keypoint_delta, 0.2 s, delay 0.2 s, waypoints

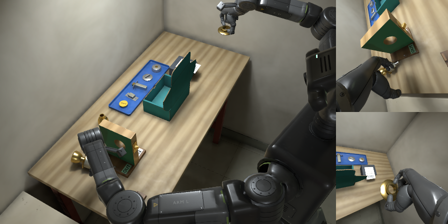R 248 749 1161, 0 100 0, -30 0 95, 22, tips 17 21 107, 17 71 108, 7 45 63, -10 43 56, -22 41 51. L -274 997 642, -29 92 -26, -10 -30 -95, 68, tips 15 -5 124, 24 -88 126, 6 -89 125, -10 -40 66, -21 -40 59. Base. Camera 1939, 0 74 68, 100 0 0

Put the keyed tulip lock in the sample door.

R500499499495501515505501486t500503498i500495499m500500500r500499500l501499501 L499505505493496501500500489t500500500i500500500r500500500l500500499 B500500500
